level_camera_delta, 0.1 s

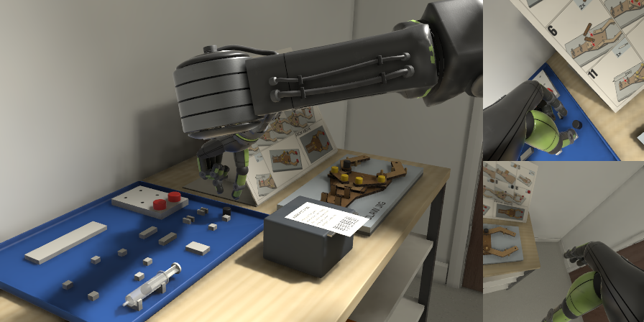R 532 88 1046, 0 100 0, -29 0 96, 96, tips 15 -12 123, 21 106 124, 4 106 125, -13 107 122, -28 104 102. L -25 391 949, 2 100 0, 74 -1 -67, 13, tips 15 -27 124, 15 -67 125, 6 -44 74, -10 -40 66, -21 -39 59. Base. Camera 450, 0 33 94, 100 0 0

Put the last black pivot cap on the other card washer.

R500500500 L499509500500500500499t500500500i500500500m500500500r500500500l500500500 B500500500
